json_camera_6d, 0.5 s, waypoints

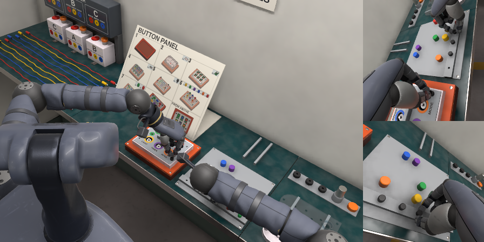R 113 236 1022, -6 74 66, 75 -40 52, 1, tips 15 35 125, 16 58 126, 6 44 73, -10 40 65, -22 39 58. L -32 103 1086, -6 75 66, -100 -3 -6, 0, tips 15 -42 125, 17 -53 126, 6 -43 69, -10 -41 61, -21 -40 55. Camera 1724, 6 -75 -66
{"right": {"position": [0.113, 0.236, 1.022], "rotation": [-0.659, -0.531, 0.533, 0.750, -0.404, 0.524], "gripper": 0.001, "thumb": [0.015, 0.035, 0.125], "index": [0.016, 0.058, 0.126], "middle": [0.006, 0.044, 0.073], "ring": [-0.010, 0.040, 0.065], "little": [-0.022, 0.039, 0.058]}, "left": {"position": [-0.032, 0.103, 1.086], "rotation": [0.021, 0.664, -0.748, -0.998, -0.033, -0.057], "gripper": 0.000, "thumb": [0.015, -0.042, 0.125], "index": [0.017, -0.053, 0.126], "middle": [0.006, -0.043, 0.069], "ring": [-0.010, -0.041, 0.061], "little": [-0.021, -0.040, 0.055]}}

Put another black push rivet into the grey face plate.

{"right": {"position": [0.112, 0.236, 1.023], "rotation": [-0.662, -0.528, 0.532, 0.747, -0.404, 0.528], "gripper": 0.000, "thumb": [0.016, 0.038, 0.124], "index": [0.016, 0.055, 0.125], "middle": [0.006, 0.044, 0.070], "ring": [-0.010, 0.041, 0.062], "little": [-0.021, 0.040, 0.056]}, "left": {"position": [-0.031, 0.102, 1.085], "rotation": [0.020, 0.663, -0.748, -0.998, -0.034, -0.057], "gripper": 0.000, "thumb": [0.016, -0.047, 0.123], "index": [0.018, -0.048, 0.125], "middle": [0.006, -0.043, 0.069], "ring": [-0.010, -0.041, 0.061], "little": [-0.021, -0.040, 0.055]}}
